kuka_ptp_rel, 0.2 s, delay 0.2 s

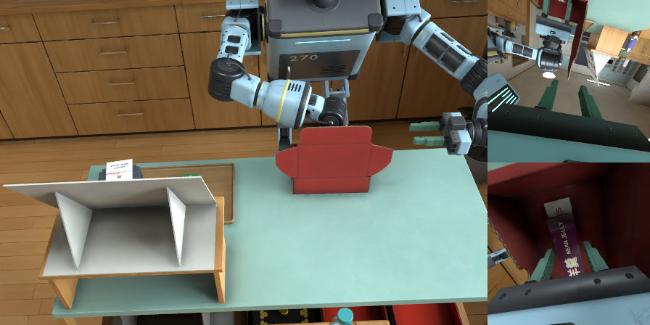R joints 129 13 -102 89 96 -80 -14, 519 -14 30, 1 0 -100, 100 -3 1, 56. L joints 96 44 -49 72 151 -74 105, 601 191 227, -4 -100 1, 100 -4 -1, 40. Torso joints 326. Base. Camera 1599 -212 1184, -70 -3 -72, 1 100 -6

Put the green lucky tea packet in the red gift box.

R: PTP_REL {A1 4.01, A2 0.70, A3 1.75, A4 0.36, A5 3.83, A6 -2.86, A7 -0.51}
L: PTP_REL {A1 -0.02, A2 -0.14, A3 -0.06, A4 -0.25, A5 -0.04, A6 -0.09, A7 -0.09}
